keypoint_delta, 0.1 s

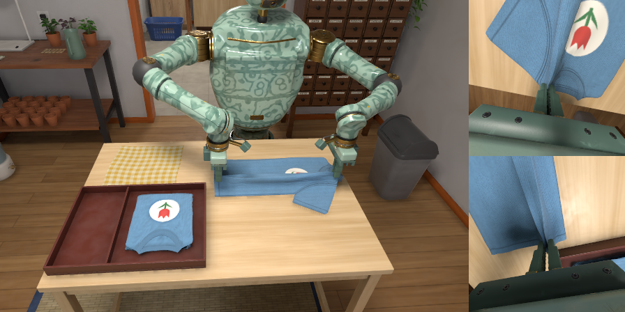R -39 667 776, 0 100 1, 6 1 -100, 7. L 351 667 802, 1 100 0, -7 0 100, 4. Base. Camera 1479, 1 60 80, 100 -2 0

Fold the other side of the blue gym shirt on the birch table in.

R498483512501500500501501509 L499483510499500503498501512 B500500500
